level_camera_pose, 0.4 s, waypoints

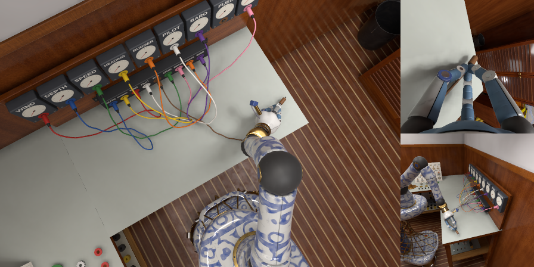R 286 1128 302, 48 58 66, 87 -42 -27, 0, tips 0 -6 149, 4 4 149, -7 5 149. Base. Camera 2018, 0 98 18, 100 0 0
R571782326548558566587458473000t500500500i500500500m500500500 B500500500

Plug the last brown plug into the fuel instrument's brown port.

R570779325545553572587457478010t500516491i483488488m517489489
